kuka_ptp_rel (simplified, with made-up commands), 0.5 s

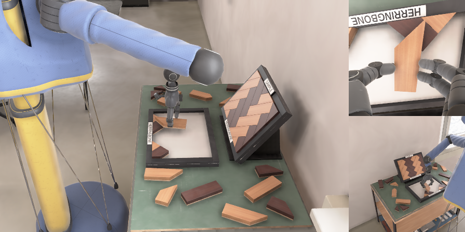R joints 75 45 -108 125 -72 -25 107, 510 -199 93, 0 1 -100, 49 87 1, 45, tips 0 -35 159, 15 33 160, -15 33 160. Torso joints 845. Base. Camera 20 -1576 1094, 28 78 -55, 94 -34 0

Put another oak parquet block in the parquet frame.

PTP_REL {A1 -2.59, A2 11.61, A3 -1.62, A4 6.52, A5 2.53, A6 -5.10, A7 21.74}
GRIP(30.1)
